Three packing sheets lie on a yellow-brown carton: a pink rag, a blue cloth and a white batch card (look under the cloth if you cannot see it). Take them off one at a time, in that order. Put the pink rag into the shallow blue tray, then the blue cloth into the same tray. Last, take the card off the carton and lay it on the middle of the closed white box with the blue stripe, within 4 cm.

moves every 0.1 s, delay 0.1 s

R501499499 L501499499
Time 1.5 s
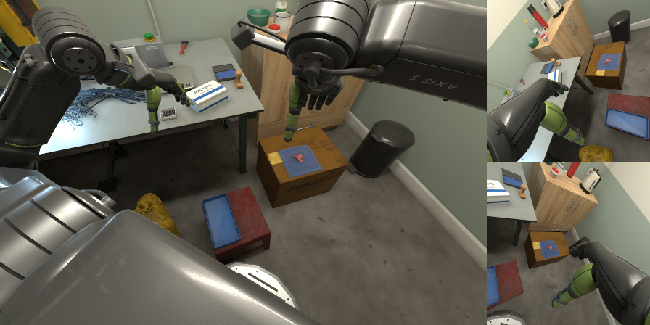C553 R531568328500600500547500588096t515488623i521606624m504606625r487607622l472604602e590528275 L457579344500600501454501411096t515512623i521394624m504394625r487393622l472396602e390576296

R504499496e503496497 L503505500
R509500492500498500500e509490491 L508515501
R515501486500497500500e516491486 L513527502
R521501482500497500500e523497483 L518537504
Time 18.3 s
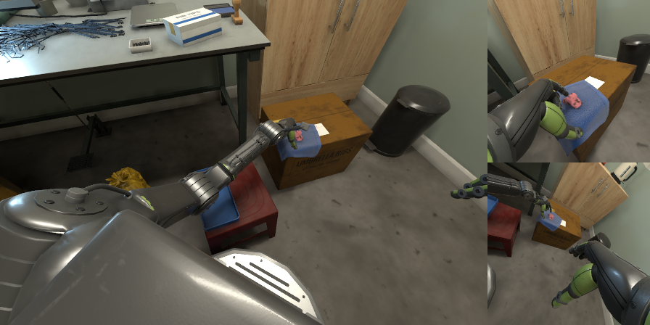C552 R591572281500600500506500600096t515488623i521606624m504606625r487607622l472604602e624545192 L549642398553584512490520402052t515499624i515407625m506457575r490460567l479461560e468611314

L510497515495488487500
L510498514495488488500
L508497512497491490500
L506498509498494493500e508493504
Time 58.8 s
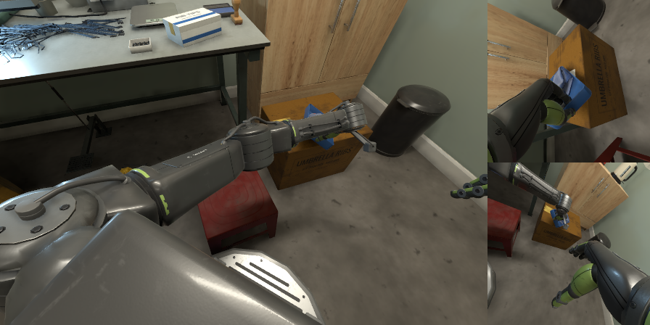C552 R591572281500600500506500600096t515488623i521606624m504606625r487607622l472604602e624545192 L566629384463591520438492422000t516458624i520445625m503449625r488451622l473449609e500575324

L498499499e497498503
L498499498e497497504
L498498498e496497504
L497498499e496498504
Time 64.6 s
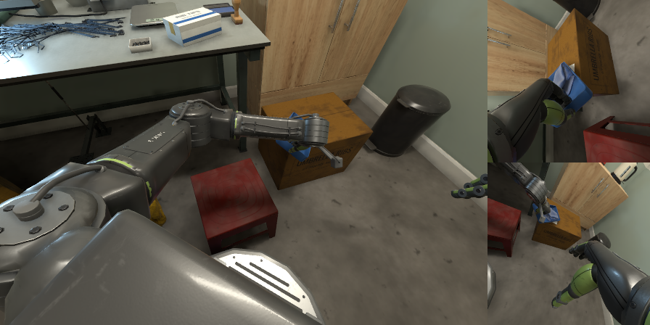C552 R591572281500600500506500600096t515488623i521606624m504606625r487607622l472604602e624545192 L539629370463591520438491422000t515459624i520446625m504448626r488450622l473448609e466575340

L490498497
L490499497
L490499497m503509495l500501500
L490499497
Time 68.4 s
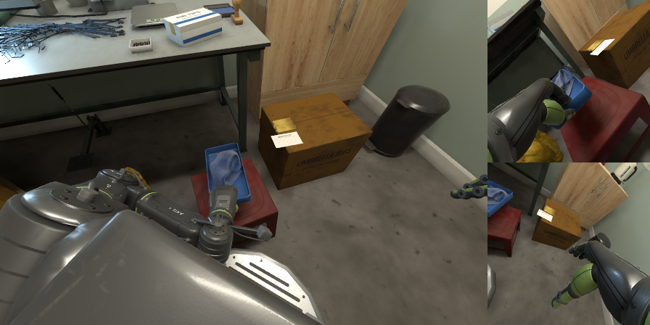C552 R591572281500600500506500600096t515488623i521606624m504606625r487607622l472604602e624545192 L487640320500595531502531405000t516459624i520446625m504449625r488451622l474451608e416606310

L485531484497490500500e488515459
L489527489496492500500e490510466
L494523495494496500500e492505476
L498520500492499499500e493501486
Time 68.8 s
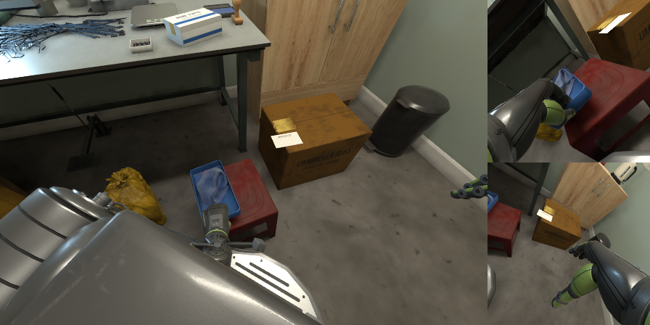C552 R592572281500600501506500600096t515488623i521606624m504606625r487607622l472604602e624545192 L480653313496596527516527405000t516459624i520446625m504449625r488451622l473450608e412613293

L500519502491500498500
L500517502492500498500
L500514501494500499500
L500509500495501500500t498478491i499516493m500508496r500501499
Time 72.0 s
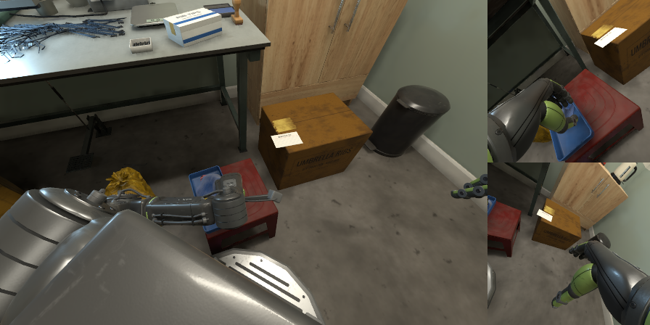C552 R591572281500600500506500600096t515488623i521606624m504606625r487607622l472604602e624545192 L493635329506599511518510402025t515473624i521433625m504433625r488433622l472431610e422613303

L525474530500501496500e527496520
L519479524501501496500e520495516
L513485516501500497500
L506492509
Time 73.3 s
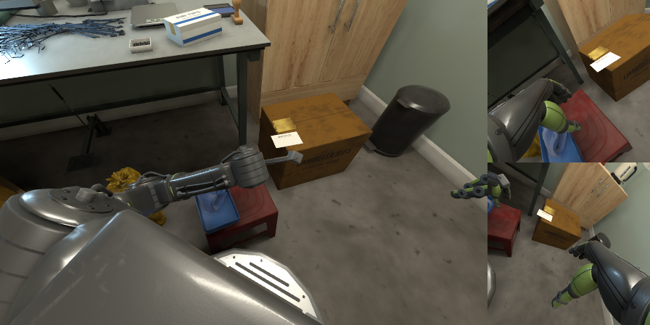C552 R591572281500600500506500600096t515488623i521606624m504606625r487607622l472604602e624545192 L505623344513598512518510402068t515495626i522410628m505414628r490452604l476447602e435612313

Li501489497r501503475l502508468
Lr501500492l500500482
Lr500500498
Lt500495501i500504501m500503500r500500495l500500496
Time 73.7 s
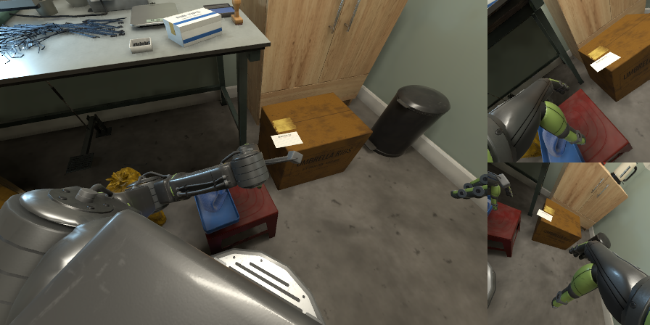C552 R591572281500600500506500600096t515488623i521606624m504606625r487607622l472604602e624545192 L505623344513598512518510402096t515512623i523395624m506394625r490460570l479461562e435612313

L499501507501498497500t500482502i500516502m500512500
L499502515501496493500i500516501
L499504525502494489500t499487500i500512500m500511500
L499506532503493486500t499490500i500510500m500512500
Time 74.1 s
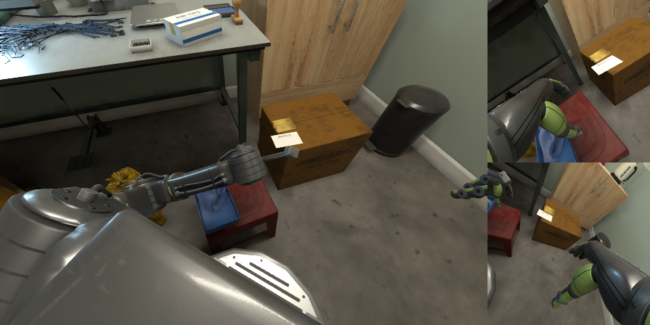C552 R591572281500600500506500600096t515488623i521606624m504606625r487607622l472604602e624545192 L505623348519597514523509403073t516496625i523410626m506405625r490460566l479461559e433612312

L499506535503492484500t500487500i500511500m500512500
L499506535504491484500t500486500i500511500m500512500
L499506536504491484500i500511500m500512500e490500494
L499507536504491484500t500498500i500505500m500511500e493501495
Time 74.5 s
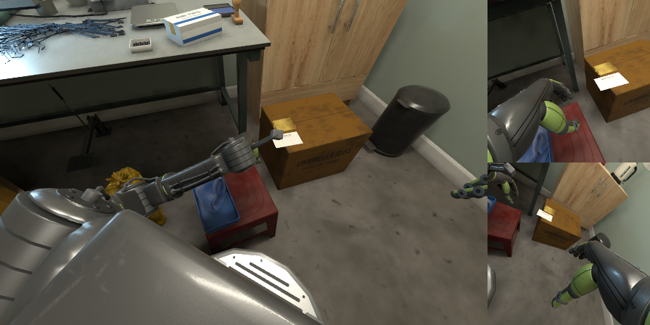C552 R591572281500600500506500600096t515488623i521606624m504606625r487607622l472604602e624545192 L506626363538590522536508407044t515481625i523423626m506420626r490460566l479461559e428612308

L499507535504491483500t500498500i500505500m500506500e497503494
L500507534504491484500m500501499
L501507531502491484500t501490498i500507499m500503499r500499498l500499499
L502507525499491485500t500498500i500502500m500502500r500499500l500499500
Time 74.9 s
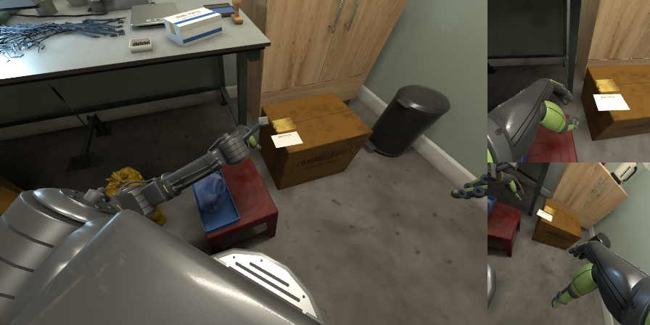C552 R591572281500600500506500600096t515488623i521606624m504606625r487607622l472604602e624545192 L506628378555577533549502413034t515478625i523430626m506428625r490460566l479461559e427613306

L502507516495490487500i500499500r500500501
L504507509492490488500
L505507505491490488500
L504507504490490488500e513504498
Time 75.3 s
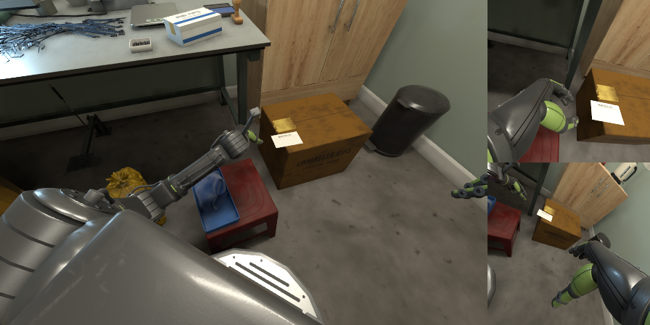C552 R591572281500600500506500600096t515488623i521606624m504606625r487607622l472604602e624545192 L508631385564568535560484421031t515476625i523430625m506430625r490460566l478460559e432616304

L504507503489490488500
L504507503489491489500
L505507503490491489500
L505506504490490489500
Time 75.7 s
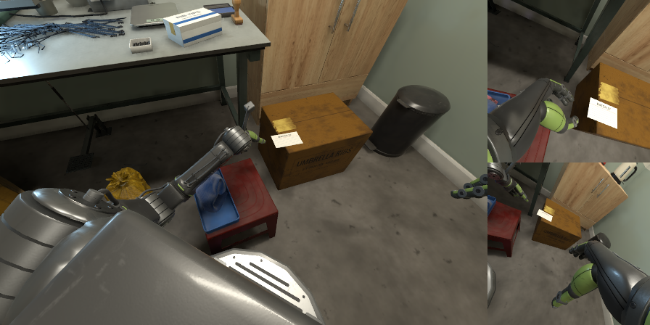C552 R591572281500600500506500600096t515488623i521606624m504606625r487607622l472604602e624545192 L510634386571561535565462435031t515476625i523430625m506430625r490460566l478460559e438618303

L505507504490490488500
L504507504490491488500
L504507503489491489500
L504507503489490489500e512501500
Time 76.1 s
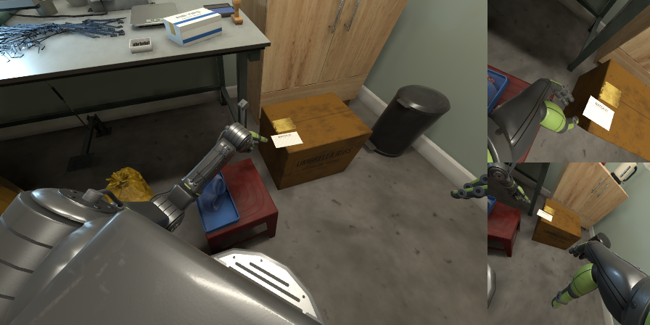C552 R591572281500600500506500600096t515488623i521606624m504606625r487607622l472604602e624545192 L512637388576553537565441451031t515476625i523430625m506430625r490460566l478460559e444620302

L505507503490490488500e511501500
L504507504490491489500
L505507504490491489500
L505507503490490488500e508499501
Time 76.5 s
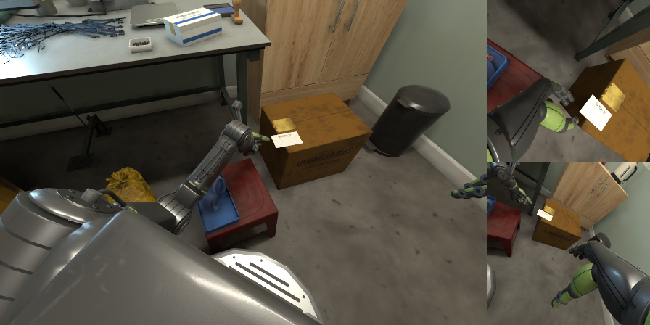C552 R591572281500600500506500600096t515488623i521606624m504606625r487607622l472604602e624545192 L514640389579546540559425471031t515476625i523430625m506430625r490460566l478460559e449620302

L505507502489490488500e502498504
L504507503489491489500e503498504
L504507503490491489500e508499501
L505507503490491488500
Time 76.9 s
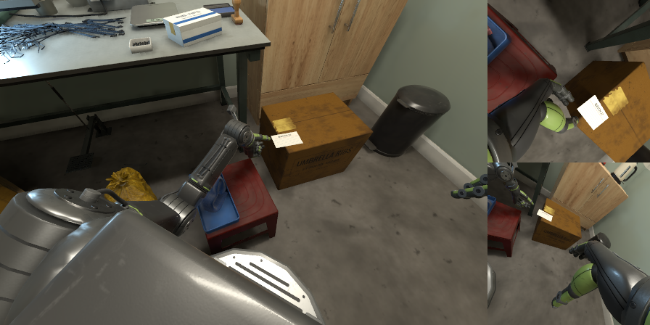C552 R591572281500600500506500600096t515488623i521606624m504606625r487607622l472604602e624545192 L517643391580538545547412491031t515476625i523430625m506430625r490460566l478460559e452620303

L505507503490491488500
L505507503490490489500
L505510503491492491500
L506513504493494492500
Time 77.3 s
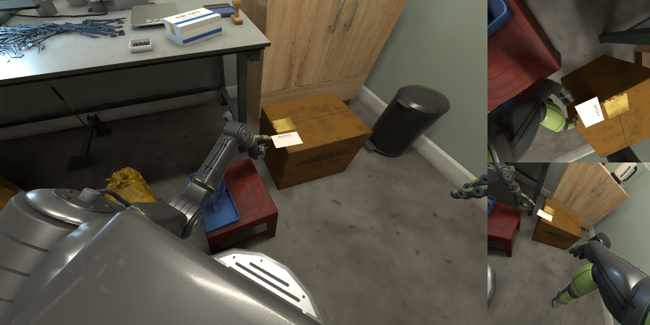C552 R591572281500600500506500600096t515488623i521606624m504606625r487607622l472604602e624545192 L519646392580531552531405510031t515476625i523430625m506430625r490460566l478460559e457620302

L507518504496496495500
L507522504
L505520504
L504514503
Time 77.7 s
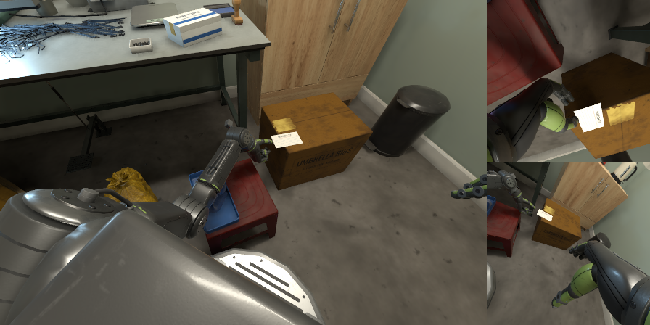C552 R591572281500600500506500600096t515488623i521606624m504606625r487607622l472604602e624545192 L522654394579529554524404516031t515476625i523430625m506430625r490460566l478460559e461619302

L502508501
hold
hold
L500500500499500500500
hold
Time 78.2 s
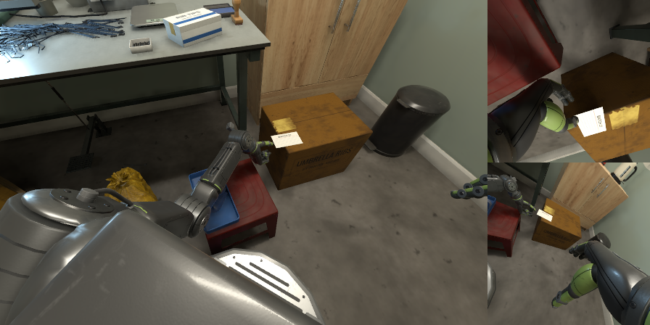C552 R591572281500600500506500600096t515488623i521606624m504606625r487607622l472604602e624545192 L523657395579529554524404516031t515476625i523430625m506430625r490460566l478460559e462619303

hold
L503499503
L506499505
L510500507
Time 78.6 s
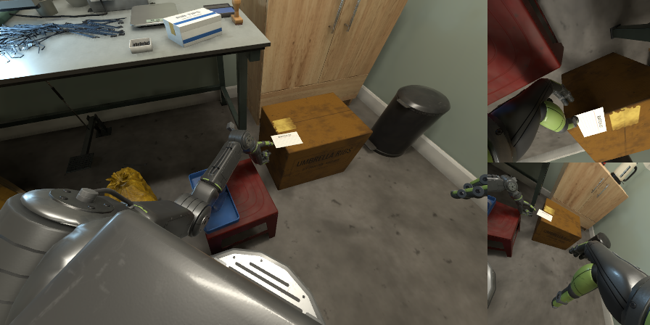C552 R591572281500600500506500600096t515488623i521606624m504606625r487607622l472604602e624545192 L523657395579530554524405517031t515476625i523430625m506430625r490460566l478460559e463619303

L513501509
L515500510
L514500509
L511500507
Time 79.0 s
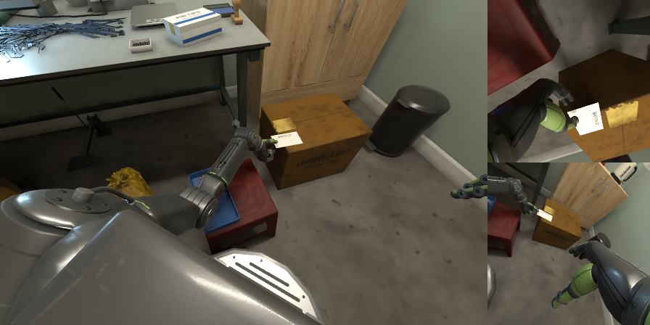C552 R591572281500600500506500600096t515488623i521606624m504606625r487607622l472604602e624545192 L528658399579530554524404517031t515476625i523430625m506430625r490460566l478460559e467615307

L507500505
hold
L500499501
hold
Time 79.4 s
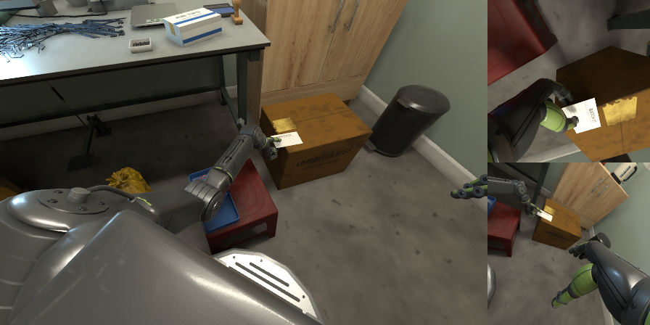C552 R591572281500600500506500600096t515488623i521606624m504606625r487607622l472604602e624545192 L532658401579530554524404517031t515476625i523430625m506430625r490460566l478460559e470613310

Lt500494500i500505500m500505500
hold
Lt500494500i500505500m500505500
Lt500495500i500506500m500505500
Lt500495500i500505500m500505500
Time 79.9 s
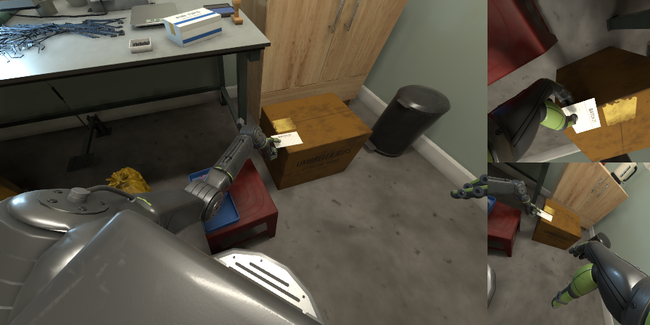C552 R591572281500600500506500600096t515488623i521606624m504606625r487607622l472604602e624545192 L532658401579530554524405517021t515471625i523435626m506435625r490460566l478460559e470613310

Lt500495500i500506500m500505500
Lt500495500i500506500m500505500
Lt500495500i500506500m500505500
Lt500495500i500506500m500505500
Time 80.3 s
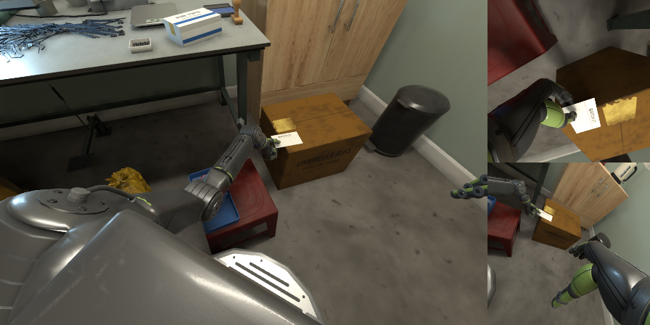C552 R591572281500600500506500600096t515488623i521606624m504606625r487607622l472604602e624545192 L532658401579530554524405517008t515465625i524442626m506441625r490460566l478460559e470613310

Lt500494500i500506500m500505500
Li500503500
Lt501488495i498507497m500505497r500500499l501500499
Lt503474487i496514493m499511493r500500497l501500498
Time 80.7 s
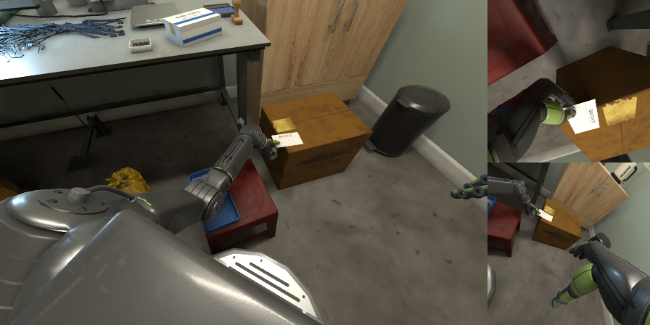C552 R591572281500600500506500600096t515488623i521606624m504606625r487607622l472604602e624545192 L532658401579530554524405517000t515460625i524447627m506446626r490460566l478460559e470613310

Lt506461477i495518490m499516490l501500497
L500500500r500500497
L500497500t506464479i495518490r500500497l500500498
L499492500r500500497l500500498
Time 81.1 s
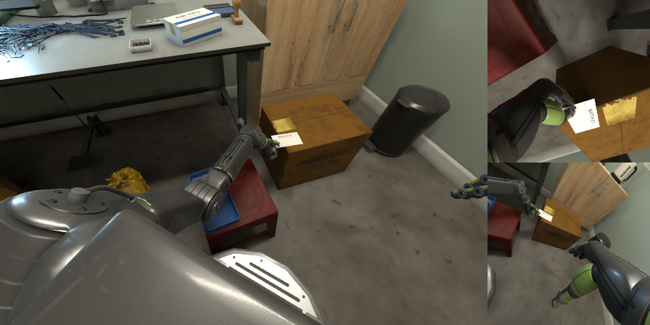C552 R591572281500600500506500600096t515488623i521606624m504606625r487607622l472604602e624545192 L532658401579530554524404517000t515458624i524449625m505448624r490460563l479460557e470613310

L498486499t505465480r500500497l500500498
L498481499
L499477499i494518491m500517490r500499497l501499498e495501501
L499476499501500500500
